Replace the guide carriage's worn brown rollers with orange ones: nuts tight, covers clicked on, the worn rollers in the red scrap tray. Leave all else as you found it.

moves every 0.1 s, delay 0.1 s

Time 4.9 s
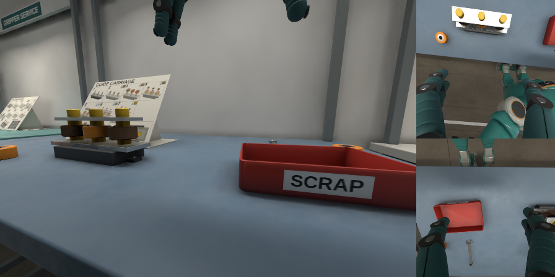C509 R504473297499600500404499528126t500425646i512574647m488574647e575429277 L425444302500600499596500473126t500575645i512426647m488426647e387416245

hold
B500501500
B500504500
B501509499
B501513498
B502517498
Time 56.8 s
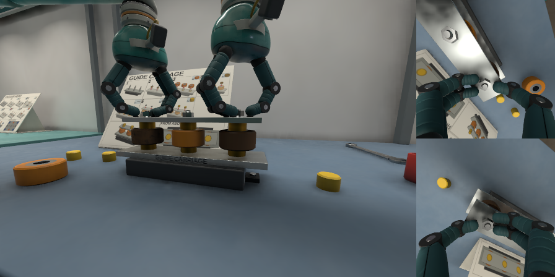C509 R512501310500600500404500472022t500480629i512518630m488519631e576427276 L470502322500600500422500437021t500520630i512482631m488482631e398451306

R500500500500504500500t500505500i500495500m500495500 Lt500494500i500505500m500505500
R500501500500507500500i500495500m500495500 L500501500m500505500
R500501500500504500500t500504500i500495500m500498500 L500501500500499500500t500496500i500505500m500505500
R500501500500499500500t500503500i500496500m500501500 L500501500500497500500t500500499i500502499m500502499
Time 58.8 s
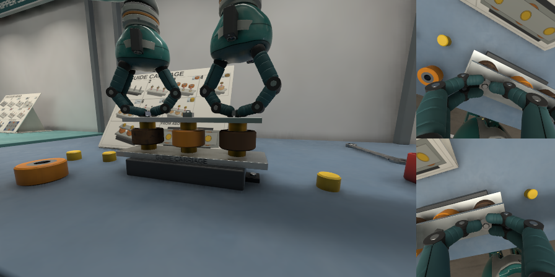C509 R511501310500600500592500461007t500486629i512508630m488512630e581443282 L471502322500600500597500523007t500514629i512489630m488490630e398447305

R501500500500445500500m500497498e502508502 L499500502500441500500m500505498
R501500500500446500500t500505497 L499500502500442499500
R502500500499446500500 L499500501499442499500t500494497i500505498
R502500500499446500500m500496498 L499501501499442500500e500495498
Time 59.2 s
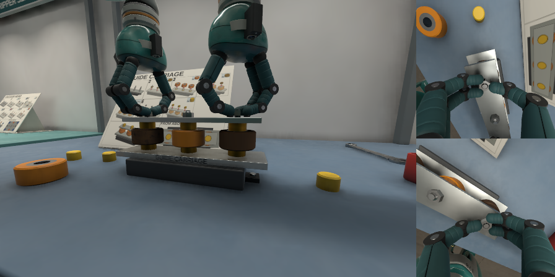C509 R511501310500600500591500541007t500486629i512509630m488512630e581447284 L471502322500600500545500589007t500514629i512489630m488489630e398445304

R502500500500446500500t500506497 L499500501500442500500
R502500500500446500500t500507496e501505501 L499500501500442500500
R502500500499446500500i500498499 L499501500499442500500
R502500500499446500500 L499501500499442500500
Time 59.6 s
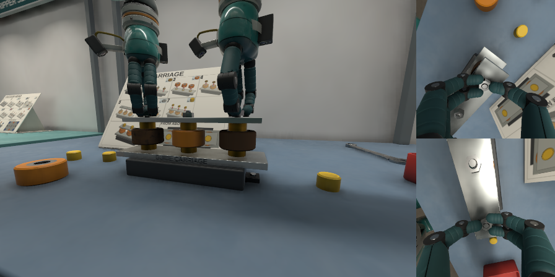C509 R511501310500600500533500594007t500486629i512509630m488512630e581451285 L471502322500600500461500592007t500513629i512489630m488489630e398443304

R501500501499446500500t500506497 L499500500500442500500e500494497
R501500501500446500500 L499500499500446500500i500505497m500504498
R501500501500446501500 L500500500500466500500
R501500501499450501500
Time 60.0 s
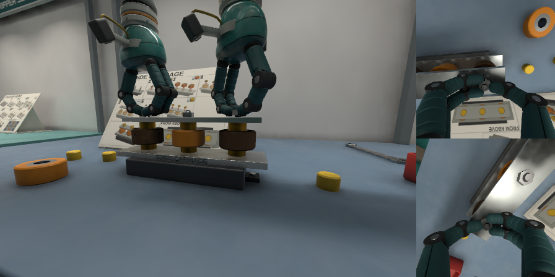C509 R512501310500600500454500589007t500487629i512509630m488512630e581455286 L470502322500600500406500535007t500513629i512489630m488490630e398441303

R501500501499469500500 Lt500496498i500504498m500502499
R500500501500489500500 L500500500500500500500
R500500501
R500500501500500500500
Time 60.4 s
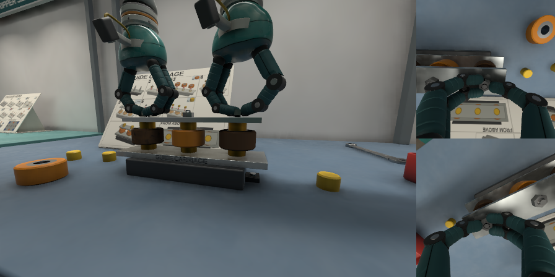C509 R512501310500600500424500565007t500487629i512509630m488512630e581457286 L470502322500600500405500531007t500513629i512488630m488490630e398441303

hold
Rt500504498i500498499m500497498 Lt500497499i500503499m500501500
R500499501500502500500t500501500i500499500m500499500 L500500500500502500500t500499500i500501500
R500499501500504500500t500499500i500501500m500501500 L500500500500503500500t500501500i500499500m500499500
R500499501500505500500t500498500i500502500m500502500 L500500500500504500500t500502500i500498500m500498500
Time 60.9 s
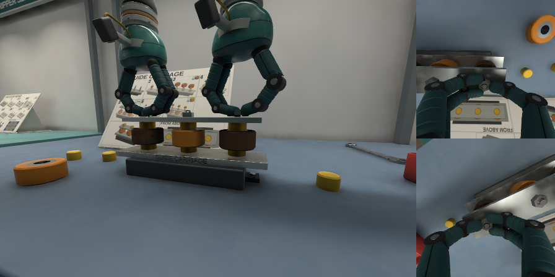C509 R512501310500600500424500565007t500486629i512509630m488512630e581457286 L470502322500600500405500532008t500514629i512488631m488490630e398441303

R500500501500509500500t500497500i500504500m500503500e500495499 L500500500500508500500t500503499i500497499m500496499
R500500501500527500500t500496500i500505500m500504500 L501500500500526500500t500505500i500496500m500495500
R500499501500547500500t500495500i500508500m500505500 L501500500500546500500i500495500m500493500
R500500500500556500500i500508500m500503500 L500500501500556500500m500494500
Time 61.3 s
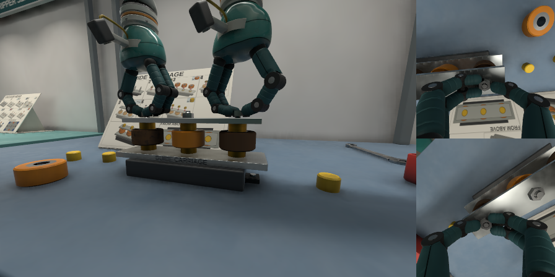C509 R512501310500600500439500579014t500483630i512513630m488515631e581456285 L471502322500600500414500550014t500517629i512485630m488486630e398442303

R500500500501557499500t500499500i500505500m500502500 L500500501501558500500m500497500e501503501
R500500500501558499500i500501500e501490497 L501500501501558501500
R500500500500558500500 L501499500501558501500
R500499500501557500500 L501500500500558500500
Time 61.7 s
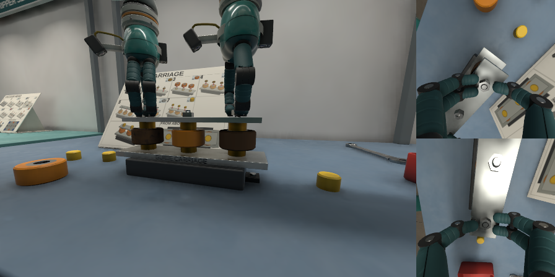C509 R512501310501600500520500598022t500480630i512519630m488518631e581452285 L471502322500600500482500598021t500520629i512481631m488481630e398443304

R499501500501558500500e500489497 L500501500500558500500e500503501
R499500500500558500500 L500500500500557500500
R500500500500558500500 L501499499501557500500
R501500500501558500500 L501500499501558500500
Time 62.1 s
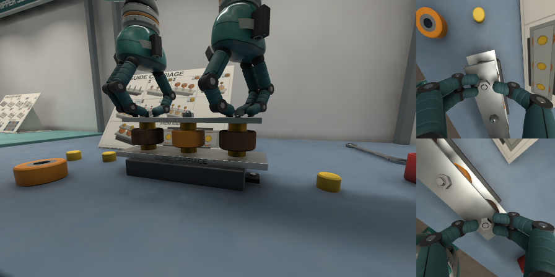C509 R511501310500600500588500548021t500480630i512519630m488518631e581448284 L471502322500600500563500578021t500520629i512481631m488481630e398445304

R501500501501557500500e500488496 L500500499500558501500e500502501
R501500501500558500500 L499500499500558501500
R500499500500558500500 L500500500500558500500
R500500500501558500500 L500501500500558500500e500503501
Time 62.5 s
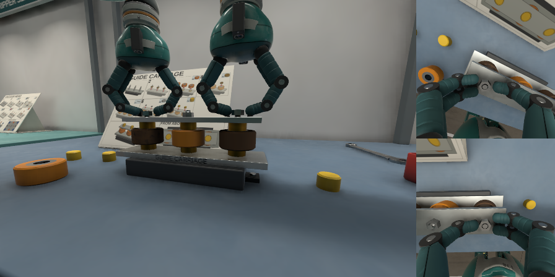C509 R512501310500600500593500463021t500480630i512519630m488518631e581443282 L471502322500600500600500502021t500520629i512481631m488481630e398447305

R500500500501558499500 L500500499501558500500
R501500500500557499500e497486495 L500499499501557500500
R500500499500557500500 L499500500500557500500
R500500500501558500500 L499500500500558500500
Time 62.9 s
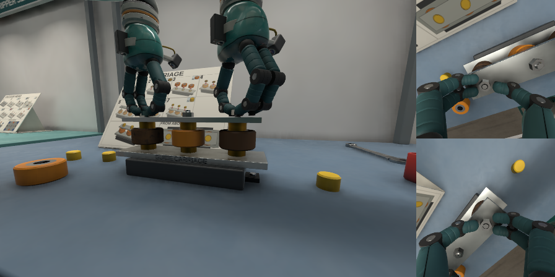C509 R512501310500600500542500409021t500480630i512519630m488518631e580438280 L471502322500600500573500432021t500520629i512481631m488481630e398448305

R501500500501558500500 L499500500501558500500e500502500
R501500500500558500500 L499500500501558501500
R500500499500558500500 L500500500500558501500
R500500499500558500500e493484493 L500501500500558500500e500504502
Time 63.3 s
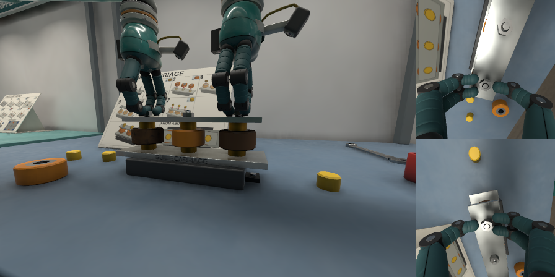C509 R512501310500600500448500415021t500480630i512519630m488518631e579433278 L471502322500600500484500401021t500520629i512481631m488481630e398450306

R500500500501553500500 L499500501500553500500
R500499500500533500500 L499500500500533500500
R500500500500512500500 L500500500500512500500
hold
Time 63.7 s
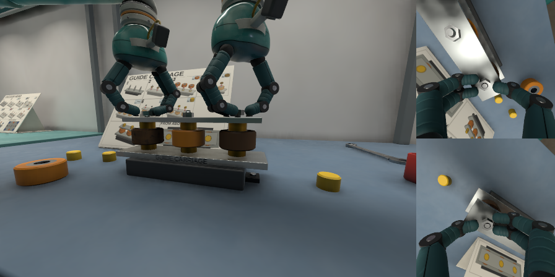C509 R512501310500600500406500467021t500480630i512519630m488518631e577427276 L470502322500600500425500434021t500520629i512481631m488481630e398452306

R500500500
Rt500505500i500496501m500496500 Lt500495500i500504500m500504500
R500500500500502500500m500495500 L500501500500501500500t500494500i500505500
R500501500500504500500t500505500i500495500m500495500 L500501500500502500500i500505500m500504500
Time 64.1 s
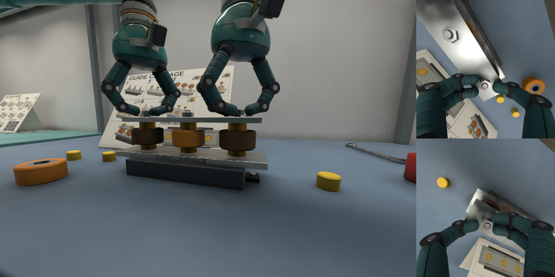C509 R512501310500600500404500472018t500482630i512517631m488517631e577427276 L470502322500600500422500437018t500518629i512483631m488483630e397452306

R500501500500502500500t500504500i500495500m500495500 L500501500500500500500t500496500i500505500m500504500
R500500500500498500500i500495500m500500499 L500501500500497500500t500502500i500505500m500504501
R500500500500496500500t500500499i500499499m500498499 L500500500500496500500t500502500i500501500m500502501
R500501500500492500500t500504496i500496497m500495497 L500500500500492500500t500496497i500504497m500503498
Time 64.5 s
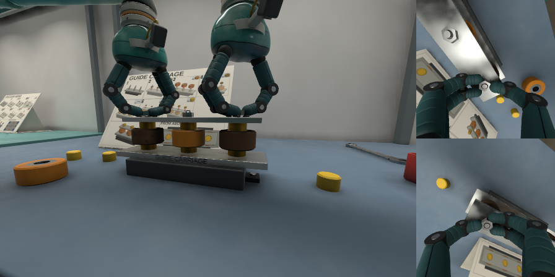C509 R512501310500600500404500474010t500486630i512513631m488514631e577427276 L470502322500600500422500437011t500515630i512487631m488487630e397452306

R500500500499473500500t500507494i500494496m500491496 L500500500500474500500t500491494i500507495m500505496
R500500500499453500500m500493496 L500500500500454500500t500492496i500506497m500504497e502494499
R500499500500444500500t500508496i500494498m500492497 L501499500500444500500t500494498m500503499
R500499500500442500500i500495498m500492497 L501499500500441499500t500494498i500506498m500503499
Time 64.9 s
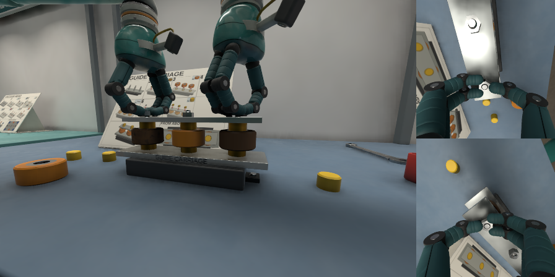C509 R512501310500600500428500430007t500487628i512510629m488512630e578431277 L471502321500600500461500408007t500514628i512488630m488490629e398451306

R500499499499442500500t500509495i500494497m500491496 L501499501500441499500t500493496i500507497m500504498e499495498
R500499499499441500500i500494498m500491496 L501499501500442500500t500492496
R500500499500441501500t500508496i500495498m500492496e503511504 L501499501500442500500t500491495i500508496m500505497
R501500499500441501500i500497499m500493497 L500499501500441499500t500490495m500506497
